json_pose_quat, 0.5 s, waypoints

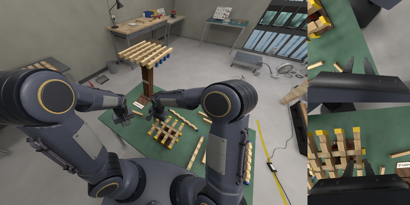R 402 61 161, 0 1 -100, 39 92 0, 30. L 332 252 180, 0 0 -100, -60 80 0, 30. Base. Camera 48 17 771, 64 13 -76, 20 -98 0
{"right": {"position": [0.402, 0.061, 0.161], "rotation": [0.002, -0.198, -0.980, -0.003], "gripper": 0.030}, "left": {"position": [0.332, 0.252, 0.180], "rotation": [0.002, 0.318, -0.948, -0.001], "gripper": 0.030}, "base": [0.000, 0.000, 0.000]}

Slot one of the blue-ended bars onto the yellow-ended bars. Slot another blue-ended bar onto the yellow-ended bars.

{"right": {"position": [0.452, -0.065, 0.180], "rotation": [0.003, -0.021, -1.000, -0.004]}, "left": {"position": [0.400, 0.130, 0.193], "rotation": [0.002, 0.398, -0.917, 0.000]}}
